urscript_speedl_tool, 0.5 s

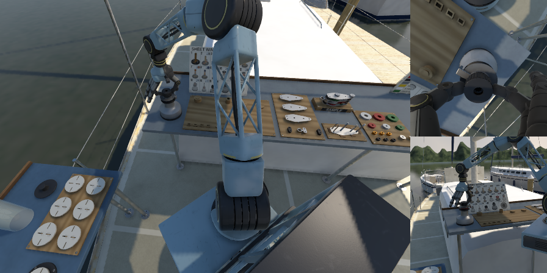R -225 616 797, -1 100 1, -91 0 -41, 49, tips 0 -37 162, 30 110 168, 0 35 163, -30 110 169. Base. Camera 771, 0 79 61, 100 0 0

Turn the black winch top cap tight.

speedl(in_tool([0.000, -0.004, 0.001, 0.01, -0.01, 1.75]), a=5)
rq_move(198)
set_thumb([0.000, 0.000, 0.000])
set_index([0.000, -0.019, 0.011])
set_middle([0.000, 0.000, 0.000])
set_ring([0.000, -0.013, 0.008])
set_base([0.000, 0.000, 0.000])
